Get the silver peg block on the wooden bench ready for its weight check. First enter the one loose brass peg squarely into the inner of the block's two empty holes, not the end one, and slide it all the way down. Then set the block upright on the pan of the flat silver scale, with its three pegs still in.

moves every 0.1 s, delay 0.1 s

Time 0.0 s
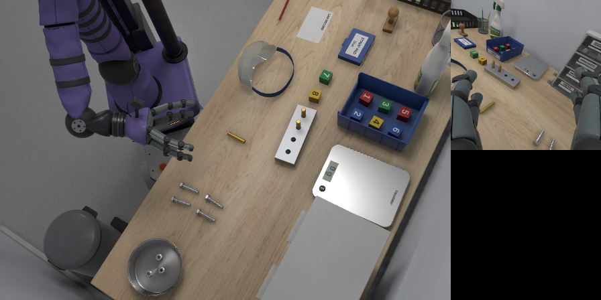C565 R442742367596528498507469405126t518426647i518574647m482574647r482426647e381676436

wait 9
R500500501
R503503505497500502500t500506500i500494500m500494500r500506500
R507506509494499505500t500512500i500489500m500489500r500511500
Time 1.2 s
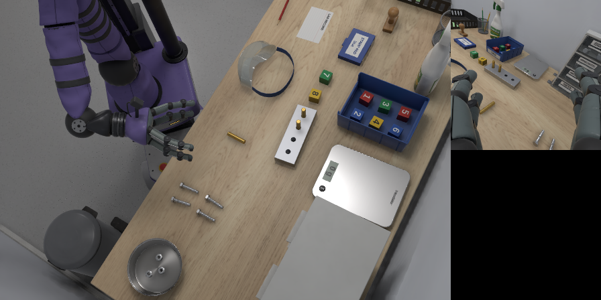C565 R442743368595530498508468406126t518428647i518572647m482572647r482428647e381676437

R509508512486496512500t500511500i500489500m500489500r500511500
R510510513477494519500t500509499i500489499m500489499r500510499
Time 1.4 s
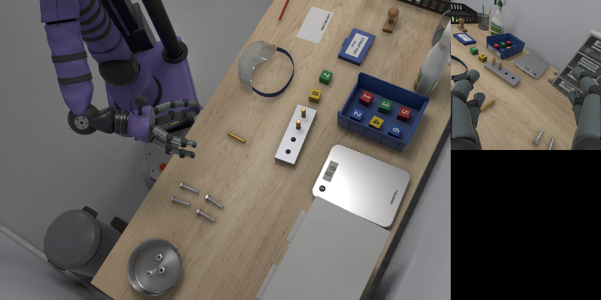C565 R444744370594534498511463408114t518435647i518565647m482565647r482435647e381676442

R510511514472490523500t500506500i500489500m500489500r500511500
R511512515470487526500t500505500i500489500m500489500r500511500
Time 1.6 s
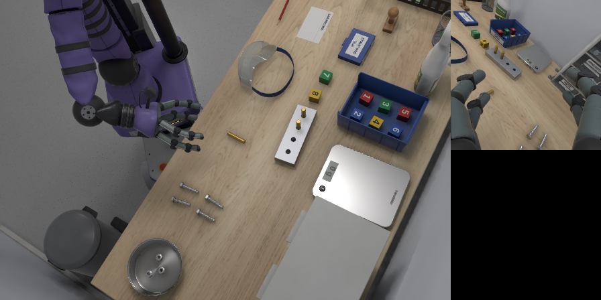C565 R447748374585553494529446421100t518441647i518557647m482557647r482442647e380677450

R511514514470483526500t500506500i500488500m500488500r500512500
R511515514471480526500t500507500i500489498m500489498r500511498
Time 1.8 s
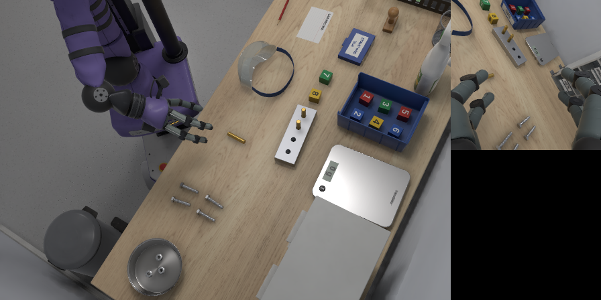C565 R448751376576565491545439434093t518443647i518552647m482552647r482448647e380678456

R511517512473477525500t500508500i500489493m500489493r500511493
R511519513475474524500t500508500i500488487m500488487r500512488
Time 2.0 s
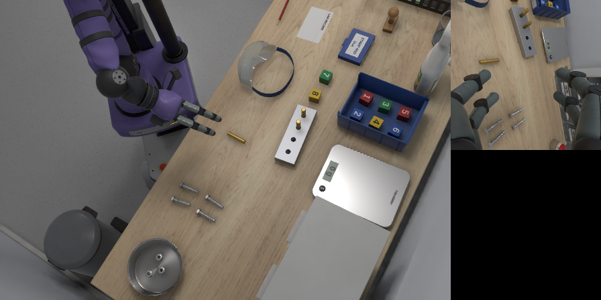C565 R451755378562577488567439457081t518448647i518545646m482545646r482455646e380678458

R510522513477472523500t500508498i500488486m500488486r500513486
R509524512479469522500t500509494i500489490m500489490r500511490e509498493
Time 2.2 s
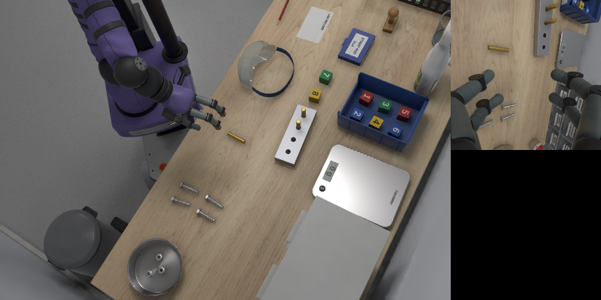C565 R453760381550585485584448483067t518453647i518536637m482536637r482464638e381678458

R509526511482467520500t500509491i500489496m500489496r500511495
R508528510484465518500t500510488i500490499m500490499r500509499
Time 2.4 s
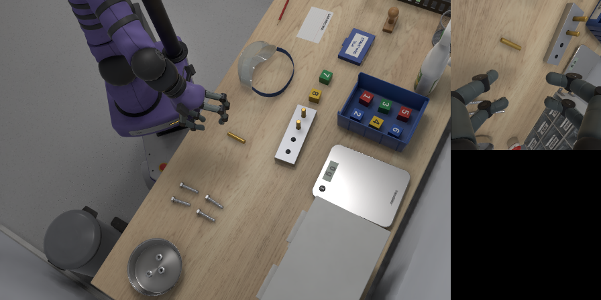C565 R455765384538591482592463512054t518459643i518530631m482530631r482471631e383677454

R507530510486462516500t500511490i500495500m500495500r500505500
R506532509488461513500t500509493i500496500m500496500r500504500
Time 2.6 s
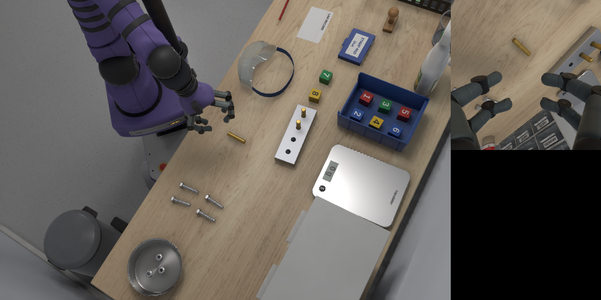C565 R457774386529594482585483549039t518468634i518523631m482523631r482477631e385676448

R505533507490464509500t500508497
R504531505492469506500t500507499
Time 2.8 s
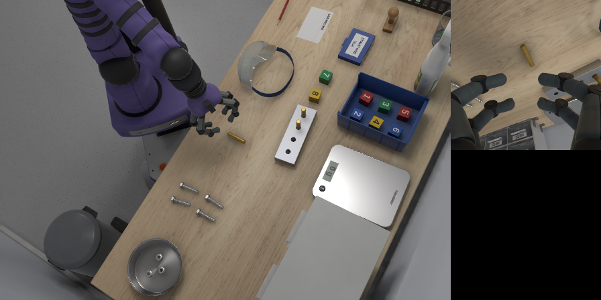C565 R458781388527595483569494573033t518473631i518522631m482522631r482478631e386676441

R502524504495481503500t500504499i500498499m500498499r500502499
R501517503498492500500t500506497i500491496m500491496r500508496
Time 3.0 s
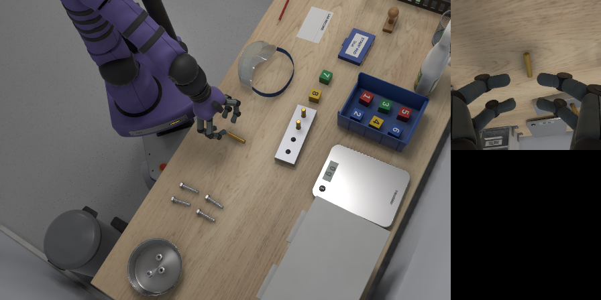C565 R458786388527595484557498582029t518476631i518521631m482521631r482479631e388676435

R500509502t500500499i500499500m500499500r500501500
R500502500500500500500t500503499i500496498m500496498r500505498
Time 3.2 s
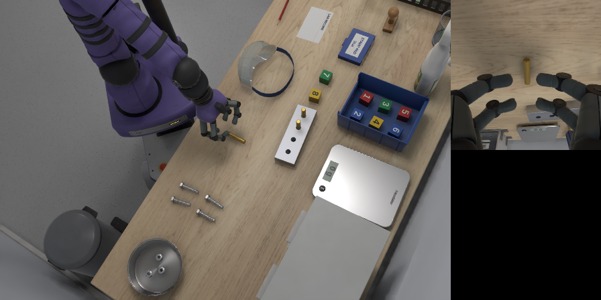C565 R459789389528595484554499584022t518479629i518517629m482517629r482483629e388676433

Rt500500502i500505502m500505502r500496502
hold
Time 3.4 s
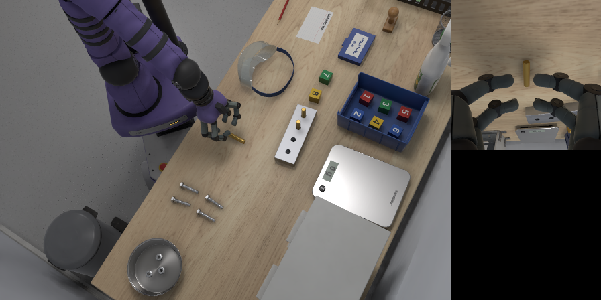C565 R459790389528595484554499584021t518479629i518517629m482517629r482483629e388676433

hold
R500500500
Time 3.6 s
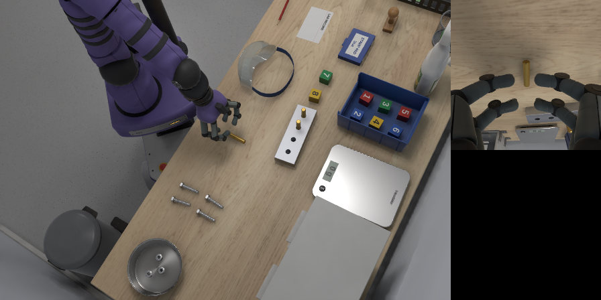C565 R459789389528595484554499584025t518479631i518520630m482520630r482480630e388676433

R501501500501500501500
R502503499501500502500
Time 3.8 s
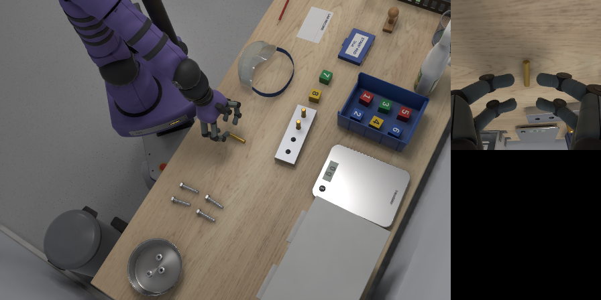C565 R459790389527595484554499584026t518479631i518521631m482521631r482479630e388676432

R504507499503500505500
R505511499506500510500
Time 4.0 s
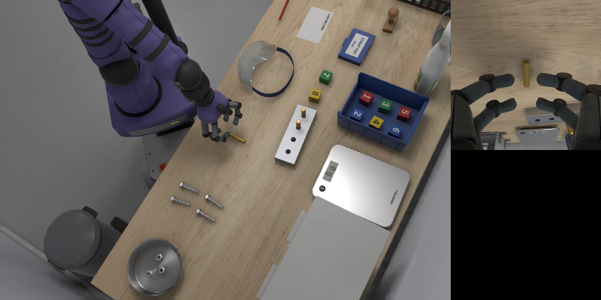C565 R459791389525596485554499584026t518479631i518521631m482521631r482479630e390676428

R505514497507500513500
R504517497508501515500
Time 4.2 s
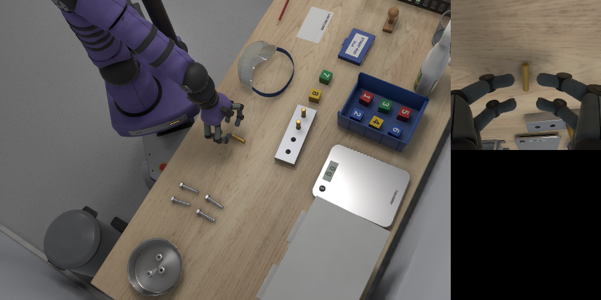C565 R460794389517598491554499584026t518479631i518521631m482521631r482479630e393678417

R503519499507501513500
R503518499504500508500
